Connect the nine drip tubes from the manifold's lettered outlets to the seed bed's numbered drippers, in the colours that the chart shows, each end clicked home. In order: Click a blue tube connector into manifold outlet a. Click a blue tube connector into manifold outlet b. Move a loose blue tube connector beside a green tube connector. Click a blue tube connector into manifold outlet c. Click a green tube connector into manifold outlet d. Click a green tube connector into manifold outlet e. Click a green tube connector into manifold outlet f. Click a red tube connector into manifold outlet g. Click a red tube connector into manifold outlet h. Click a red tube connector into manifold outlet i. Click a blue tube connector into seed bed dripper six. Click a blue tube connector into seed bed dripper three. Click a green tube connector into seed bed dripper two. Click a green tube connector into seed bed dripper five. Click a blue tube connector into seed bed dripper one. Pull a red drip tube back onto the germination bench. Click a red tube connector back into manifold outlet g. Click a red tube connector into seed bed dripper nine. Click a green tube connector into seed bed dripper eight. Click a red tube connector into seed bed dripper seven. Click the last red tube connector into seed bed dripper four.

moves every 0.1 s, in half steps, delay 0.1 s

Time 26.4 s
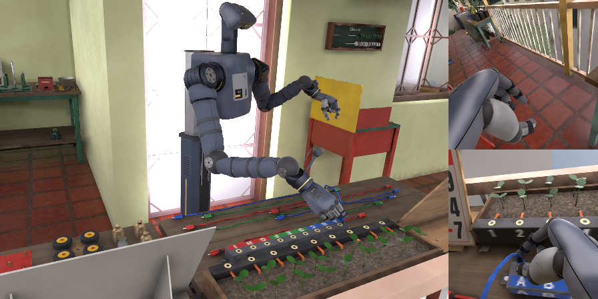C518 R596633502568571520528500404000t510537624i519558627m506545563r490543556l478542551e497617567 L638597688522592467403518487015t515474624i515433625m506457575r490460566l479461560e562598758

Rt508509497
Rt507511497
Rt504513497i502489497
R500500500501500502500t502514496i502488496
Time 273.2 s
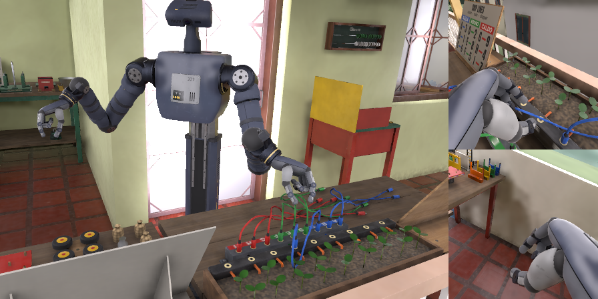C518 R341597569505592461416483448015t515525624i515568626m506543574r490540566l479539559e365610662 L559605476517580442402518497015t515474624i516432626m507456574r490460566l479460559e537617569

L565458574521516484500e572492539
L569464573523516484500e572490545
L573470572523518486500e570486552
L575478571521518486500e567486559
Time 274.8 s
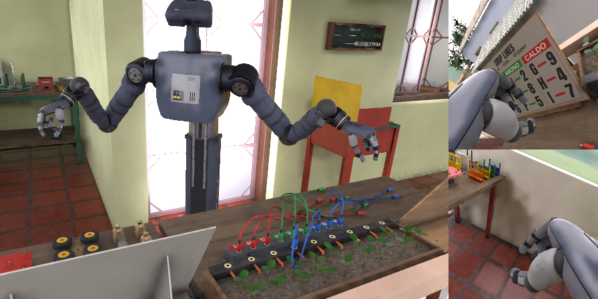C518 R341597569505592461416483448015t515525624i515568626m506543574r490540566l479539559e365610662 L628597539539591486434539564015t515474624i516432626m507456574r490460566l479460559e574604626

L580530560521516484500
L580536560521518484500
L579542558521518484500
L577546556521516484500
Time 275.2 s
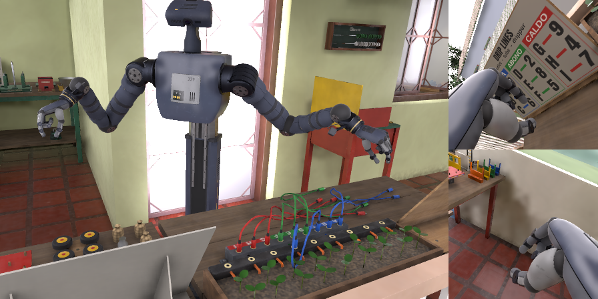C518 R341597569505592461416483448015t515525624i515568626m506543574r490540566l479539559e365610662 L646604552549587495448534578015t515474624i516432626m507456574r490460566l479460559e575598639

L576550554521516484500e503476528
L572558551521518484500e500488515
L568566546521518484500e499496504
L561576542521518484500e501500498
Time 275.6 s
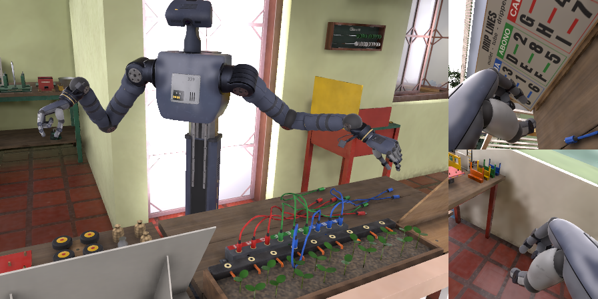C518 R341597569505592461416483448015t515525624i515568626m506543574r490540566l479539559e365610662 L663616564558581501463526589015t515474624i516432626m507456574r490460566l479460559e576592645

L550582534521518484500e510492497
L534578526521516484500e513484501
L519568516521516484500
L508552506517514487500
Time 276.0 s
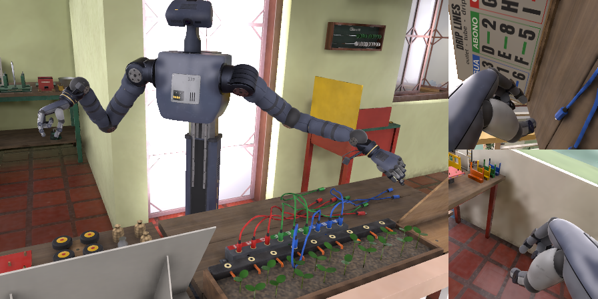C518 R341597569505592461416483448015t515525624i515568626m506543574r490540566l479539559e365610662 L673633571568573505477514596015t515474624i516432626m507456574r490460566l479460559e578590645

L502536501514512490500
L500518500507506494500
L500506500501502498500
L498500501
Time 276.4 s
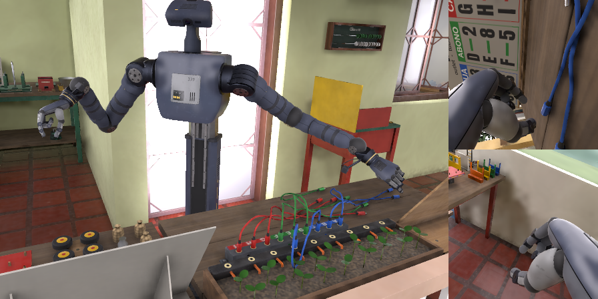C518 R341597569505592461416483448015t515525624i515568626m506543574r490540566l479539559e365610662 L675639572573568506485508599015t515474624i516432626m507456574r490460566l479460559e579588644

hold
L500502500500498500500
L500518500500490500500
L498534499500484500500
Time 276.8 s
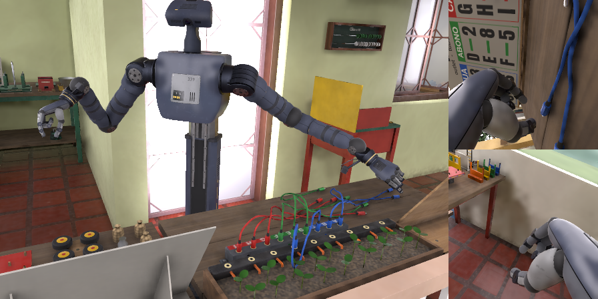C518 R341597570505592461416483448015t515525624i515568626m506543574r490540566l479539559e365610662 L674640572573568507483508598015t515474624i516432626m507456574r490460566l479460559e579589644

L498538499500488500500
L500532500
L501526502
L500518500
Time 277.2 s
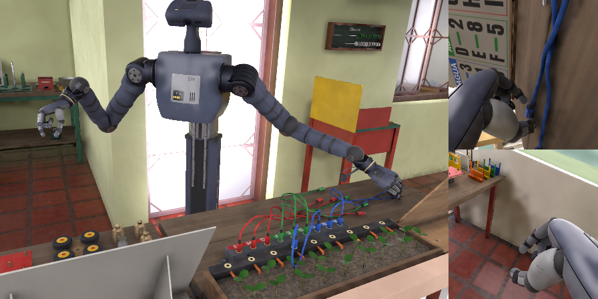C518 R341597569505592461416483448015t515525624i515568626m506543574r490540566l479539559e365610662 L674647572572568512477508597015t514474624i516432626m507456574r490460566l479460559e575598639

L500514500t503501500
hold
Lt506501501
Lt505496501i500505500
hold
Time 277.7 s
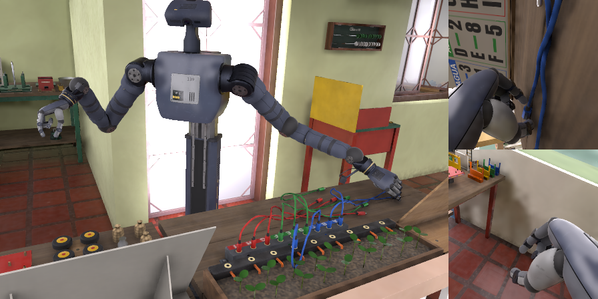C518 R341597570505592461416483448015t515525624i515568626m506543574r490540566l479539559e365610662 L674648572573568512477508597015t511474624i515432625m507456574r490460566l479460559e575599638

Lt504494500i500506500
Lt505493500i501507500
Lt505492500i501507500
Lt504493500i501508500
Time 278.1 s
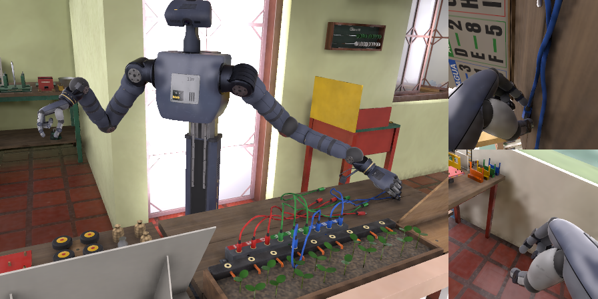C518 R341597570505592461416483448015t515525624i515568626m506543574r490540566l479539559e365610662 L674648571573568512477508597010t511471625i515437626m507456575r490460566l479460559e575599638

Lt504493500i501509499
Lt504493500i502511499
L502512506t503497499i501509498
Lt504493497i502513496m500500499r500500499
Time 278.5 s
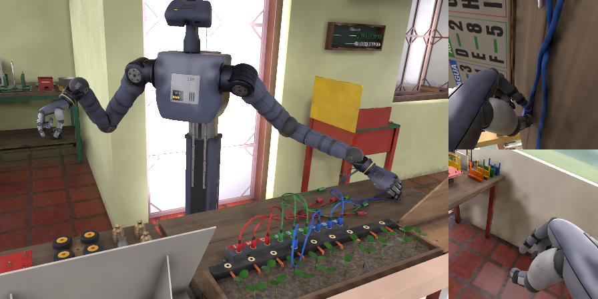C518 R341597570505592461416483448015t515525624i515568626m506543574r490540566l479539559e365610662 L674648571573567511477509597003t512466625i515440627m507456575r490460566l479460559e575599638

Lt504488496i503517494m500500497r500500497l500500497
Lt504485495i503519493
Lm500500497r500500497
Lm500500497r500500497l501499498
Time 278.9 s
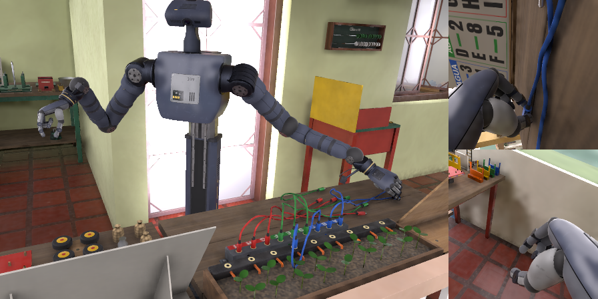C518 R341597570505592461416483448015t515525624i515568626m506543574r490540566l479539559e365610662 L674648571573567511477509597001t512465624i515441627m507456572r490460563l479460557e575599638

Lm500500497l501499498
Lm500500497r500500497l500499498
hold
L502504506500498508500t504483495i504522492m500500497r500499497l500500498
L502488506497498513500t504483494i504523491m500500497
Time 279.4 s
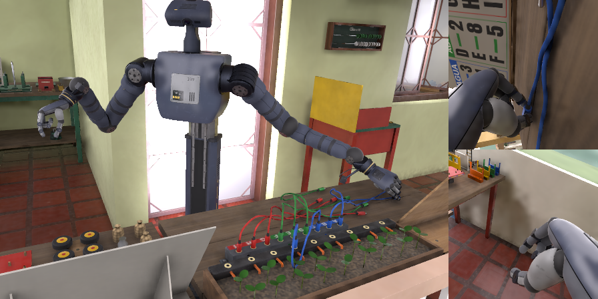C518 R341597569505592461416483448015t515525624i515568626m506543574r490540566l479539559e365610662 L674647571573568511477509597001t512464624i515441627m507456568r491460559l479459554e575599638

L497466497495496520500m500500497l500499498
L487440483490496525500t503484495i501519493m500500497r499499499
L475426469488496526500t504486496i497516494m500499498r499499499e518472506
L465426455488496526500t506492498i496510496m500499498l500500499
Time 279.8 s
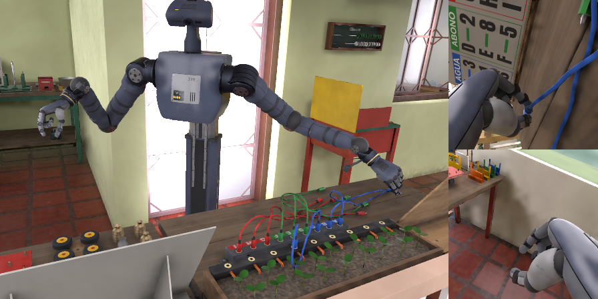C518 R342597569505592461416483448015t515525624i515568626m506543574r490540566l479539559e365610662 L672639569560579509473510596000t510464624i519443627m507456564r490459557l478458552e579592641

L458430443489496528500t507490497r500498499
L453438438491496527500
L450448437491496527500t503488497i501510497m500500501r500499500
L447454433489494528500
